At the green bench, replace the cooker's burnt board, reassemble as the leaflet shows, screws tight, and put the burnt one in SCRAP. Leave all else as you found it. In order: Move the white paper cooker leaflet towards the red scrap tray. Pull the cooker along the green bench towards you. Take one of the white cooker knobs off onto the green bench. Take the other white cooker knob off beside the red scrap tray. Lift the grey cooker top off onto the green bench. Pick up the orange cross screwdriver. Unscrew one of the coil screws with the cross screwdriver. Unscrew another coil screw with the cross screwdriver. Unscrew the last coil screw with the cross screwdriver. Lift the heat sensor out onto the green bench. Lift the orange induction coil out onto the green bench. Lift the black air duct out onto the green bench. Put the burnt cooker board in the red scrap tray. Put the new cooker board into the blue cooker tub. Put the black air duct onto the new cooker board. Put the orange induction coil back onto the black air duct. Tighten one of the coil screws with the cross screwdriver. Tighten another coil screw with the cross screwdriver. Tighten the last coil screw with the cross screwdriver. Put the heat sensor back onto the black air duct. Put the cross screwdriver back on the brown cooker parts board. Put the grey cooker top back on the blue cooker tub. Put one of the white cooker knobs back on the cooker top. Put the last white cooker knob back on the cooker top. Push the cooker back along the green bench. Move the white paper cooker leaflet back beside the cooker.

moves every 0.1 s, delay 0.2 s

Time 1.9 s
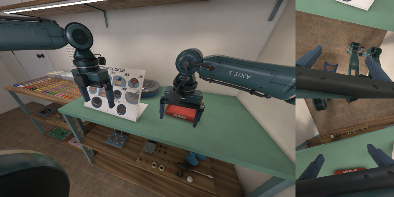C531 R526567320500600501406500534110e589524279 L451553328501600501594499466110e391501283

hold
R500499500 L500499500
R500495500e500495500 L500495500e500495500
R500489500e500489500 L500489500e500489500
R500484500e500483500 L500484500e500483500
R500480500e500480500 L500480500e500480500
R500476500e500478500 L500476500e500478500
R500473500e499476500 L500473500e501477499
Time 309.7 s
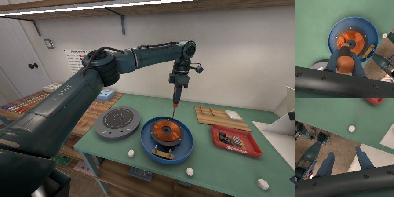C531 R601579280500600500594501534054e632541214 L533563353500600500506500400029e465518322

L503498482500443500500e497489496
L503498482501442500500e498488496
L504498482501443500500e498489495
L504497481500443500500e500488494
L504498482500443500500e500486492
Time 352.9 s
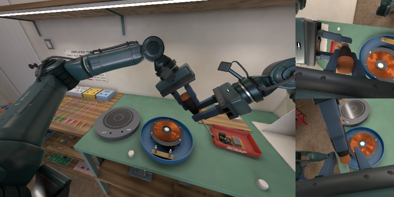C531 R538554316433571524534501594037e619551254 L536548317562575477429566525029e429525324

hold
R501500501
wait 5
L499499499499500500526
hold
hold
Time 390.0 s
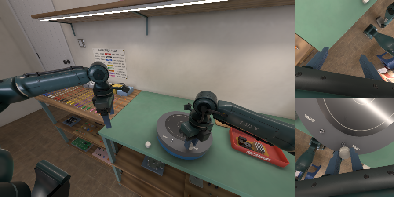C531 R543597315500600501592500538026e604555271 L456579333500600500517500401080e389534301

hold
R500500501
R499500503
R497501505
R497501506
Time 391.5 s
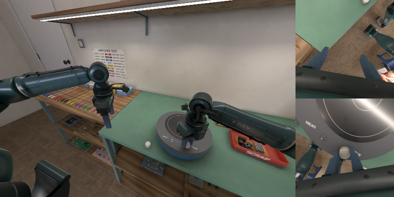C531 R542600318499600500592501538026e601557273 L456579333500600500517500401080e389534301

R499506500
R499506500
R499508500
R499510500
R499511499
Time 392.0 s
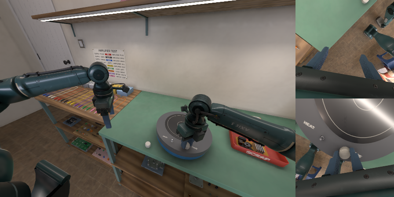C531 R542602318499600501592500538026e601558273 L456579333500600500517500401080e389534301

R499511499
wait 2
R499505500
R499501500499500500516
R499500499
hold
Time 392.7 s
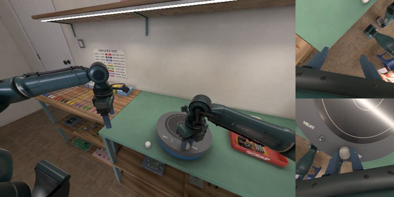C531 R542602318499600501592500538026e601558273 L456579333500600500517500401080e389534301

hold
R500497501
R498488501
R493479503
R473483509
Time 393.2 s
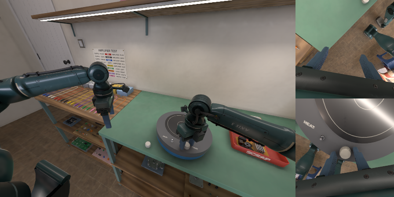C531 R541601318499600500593500538042e601557273 L456579333500600500517500401080e389534301

R452492515
R441499518
R440499519
R439500518
R442502517
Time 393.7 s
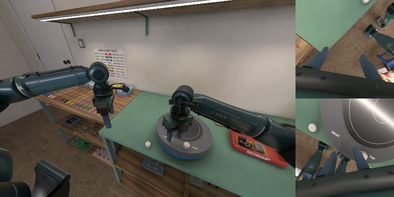C531 R522595324500600500592500538042e581553284 L456579333500600500517500401080e389534301

R457507513
R475513508
R489525504501500501500
R496532501
R499524500
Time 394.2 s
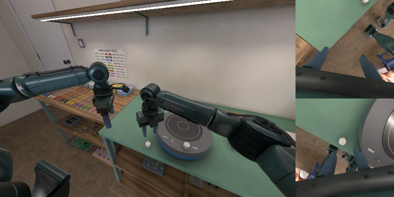C531 R500598330500600500593500538042e563552289 L456579333500600500517500401080e389534301

hold
hold
hold
R499517500
R498532499
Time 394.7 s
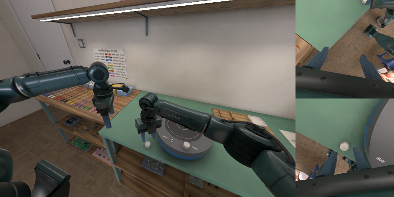C531 R499607330499600501592500538042e562557288 L456579333500600500517500401080e389534301

R499531499
R500517499
R500508500
R500502500500500500460
R500500500500500500460
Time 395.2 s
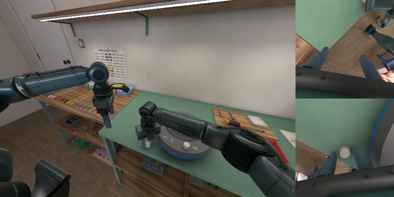C531 R499618330499600501592500538042e561562287 L456579333500600500517500401080e389534301

R500500500500500500460
hold
hold
hold
hold
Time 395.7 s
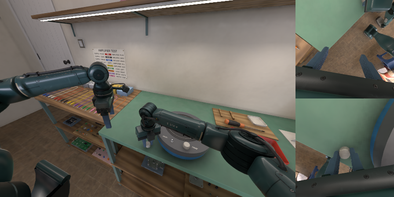C531 R499618330499600501592500538026e561562287 L456579333500600500517500401080e389534301

hold
R500498500
R500486500
R500474500
R500479500
R500492500
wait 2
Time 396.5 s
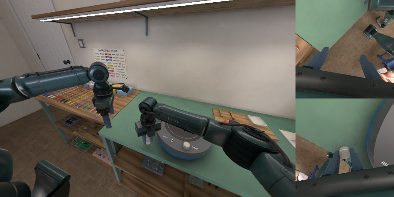C531 R499611330499600501592500538026e562558288 L456579333500600500517500401080e389534301

R505474499
R513451497
R533457491e534486496
R553484483e553500488
R565500480e563506480
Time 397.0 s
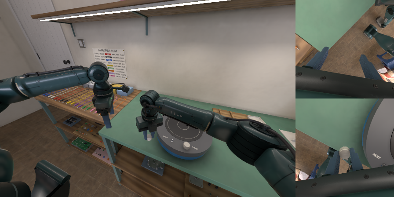C531 R502598329499600501592500538026e568552288 L456579333500600500517500401080e389534301

R564503480e559506476
R540503486
R516502494
hold
R500501500
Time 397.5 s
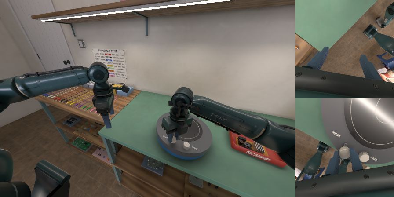C531 R528597321499600501592501538026e591555280 L456579333500600500517500401080e388534301

hold
hold
R500501500
hold
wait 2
R499501501
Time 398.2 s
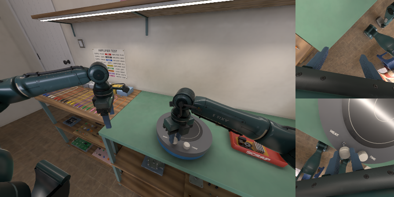C531 R528597321499600500592501538026e591555280 L456579333500600500517500401080e389534301

R499501503
R498501505
R498500506
R498500505
R498500505
R498502504
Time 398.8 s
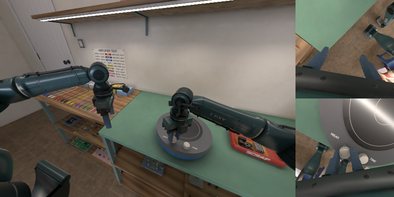C531 R528598323499600500592501538026e589555281 L456579333500600500517500401080e389534301

R499504502
R500505501
R500505500
R500506500
R500506499
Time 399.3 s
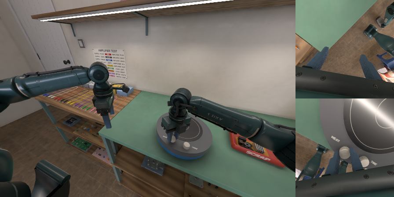C531 R527599325499600501592500538026e588555281 L456579333500600500517500401080e389534301

R499506499
R499506499
R499506499
R499507499
R499509499
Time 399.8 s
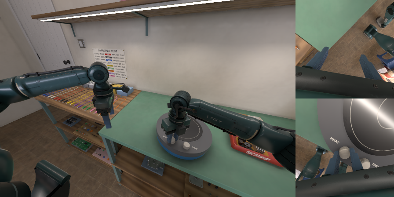C531 R527602325499600501592500538026e588557281 L456579333500600500517500401080e389534301

R499512499
hold
R499512499
R499500500
hold
R499500500
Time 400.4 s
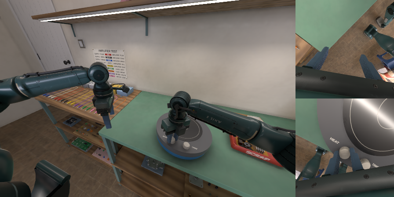C531 R527602325500600502593500538026e588557281 L456579333500600500517500401080e389534301

hold
hold
hold
R499500499500500501516 L522509509512507499460
R499499499 L543516518524514498460
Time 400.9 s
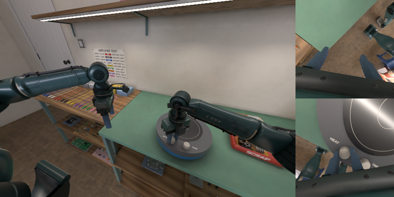C531 R527602325500600501592500538026e588557281 L456579333500600500517500401080e389534301

R501490500 L554519520530517497460
R507480500501498498478 L556518520531517496460
R525482499509489491500 L557517519531517496460e532499526
R546492498517480483500 L557516519530518496463
R558497498521475479500 L558514518530518496500
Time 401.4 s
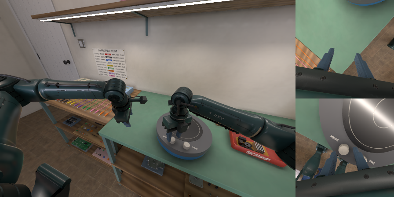C531 R531596324504600506590494544032e592553280 L481588344509588546492547412044e402533313

R559497498522473479500 L554513516528517496500
R559497498522473479500 L536508509519511497500
R558497497522474478500
R556496497522474478500 L502500500502501499500
R550495497520476480500
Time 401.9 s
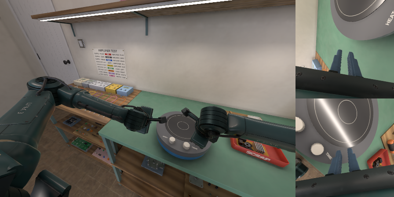C531 R562595324526582551550443565016e615547261 L502593350525565572477576439016e416538322

R532496497512485487500
R512498499505494495500
hold
hold
R500501500
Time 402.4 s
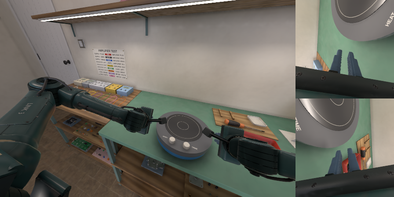C531 R576593323526564572522423560016e625547244 L502593350526564572477577440016e416538322

hold
L500500500
hold
L501499499
hold
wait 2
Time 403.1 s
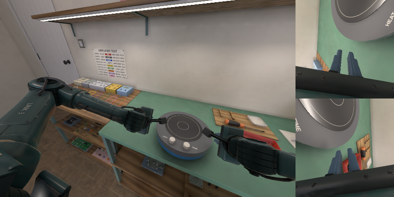C531 R576593323526564572522424560016e625547244 L502593350526564572477577440016e416538322

B504501498
B516502493
L500501501 B529504487
B535505485
B528505488
hold
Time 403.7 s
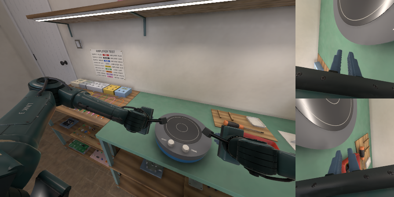C531 R576593323526564572522423560016e626547246 L502593350526564572477577440016e417538324

hold
hold
hold
hold
hold
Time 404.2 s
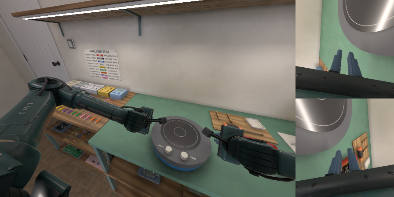C531 R576593323526564572522423560016e625547245 L502593350526564572477577440016e416538322

R500502500 L500502500
R501515500 L500516500
R501528500 L499531501
R501532500 L499535501500500499500
R500527500 L499528500
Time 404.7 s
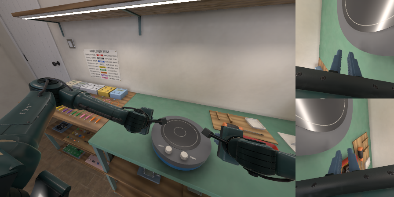C531 R577597323526564572522424561016e625551244 L502598350526564572477576440016e417542323

R500515500 L500515499500500500500
L500506499
L500501500
hold
hold
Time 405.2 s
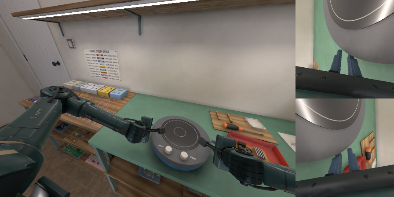C531 R577607323526564572522423560016e624554245 L502608350526564572478577440016e418547323

hold
hold
R500499499
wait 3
R499500501 L501500500
R496500502 L504499499
R494500502 L506500498
